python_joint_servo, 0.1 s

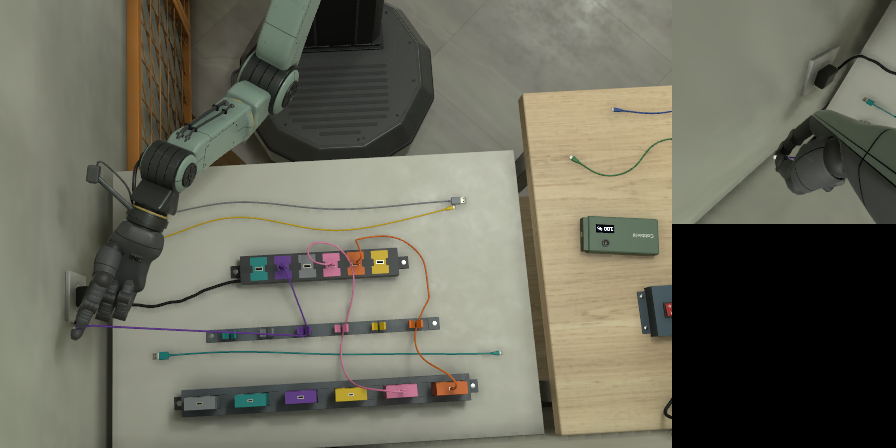R joints 33 38 98 9 -54 156, 772 -410 1166, 86 -21 46, 35 -42 -84, 0, tips 30 68 139, 31 83 153, 8 54 75, -13 45 70. Torso joints 523. Base. Camera 866 -53 2269, -20 1 -98, 5 100 0
arm.servo_j([0.570, 0.661, 1.713, 0.164, -0.951, 2.730])
arm.gripper.move(0.000)
arm.move_thumb(0.030, 0.068, 0.139)
arm.move_index(0.031, 0.083, 0.153)
arm.move_middle(0.008, 0.054, 0.075)
arm.move_ring(-0.013, 0.045, 0.070)
torso.move(0.523)
base.move(0.000, 0.000, 0.000)

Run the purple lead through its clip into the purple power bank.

arm.servo_j([0.589, 0.599, 1.776, 0.178, -0.900, 2.753])
arm.move_thumb(0.031, 0.073, 0.136)
arm.move_index(0.030, 0.076, 0.152)
arm.move_middle(0.008, 0.053, 0.076)
